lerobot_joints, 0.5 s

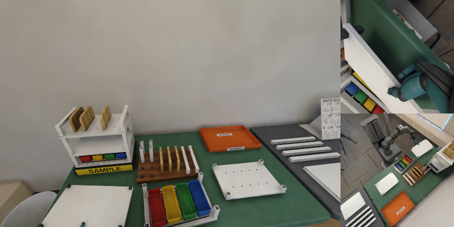R joints -76 55 15 83 -80 79 -44, 288 438 817, 98 -8 17, 17 -1 -99, 7, tips 14 29 104, 17 48 104, 3 48 104. Torso joints 444. Base. Camera 28 150 1439, 85 -10 -52, -12 -99 0
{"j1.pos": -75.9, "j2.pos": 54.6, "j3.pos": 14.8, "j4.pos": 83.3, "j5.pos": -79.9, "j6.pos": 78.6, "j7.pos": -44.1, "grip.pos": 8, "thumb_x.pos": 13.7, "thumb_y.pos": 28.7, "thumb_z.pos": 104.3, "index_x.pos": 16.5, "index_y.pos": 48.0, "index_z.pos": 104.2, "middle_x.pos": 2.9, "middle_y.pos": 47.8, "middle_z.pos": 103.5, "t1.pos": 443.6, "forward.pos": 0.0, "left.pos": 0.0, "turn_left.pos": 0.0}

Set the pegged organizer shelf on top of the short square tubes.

{"j1.pos": -77.5, "j2.pos": 52.0, "j3.pos": 13.5, "j4.pos": 83.9, "j5.pos": -81.0, "j6.pos": 82.2, "j7.pos": -45.5, "grip.pos": 0, "thumb_x.pos": 15.5, "thumb_y.pos": 53.9, "thumb_z.pos": 93.0, "index_x.pos": 16.6, "index_y.pos": 35.8, "index_z.pos": 99.7, "middle_x.pos": 3.5, "middle_y.pos": 41.5, "middle_z.pos": 100.4, "t1.pos": 443.7, "forward.pos": 0.0, "left.pos": 0.0, "turn_left.pos": 0.0}
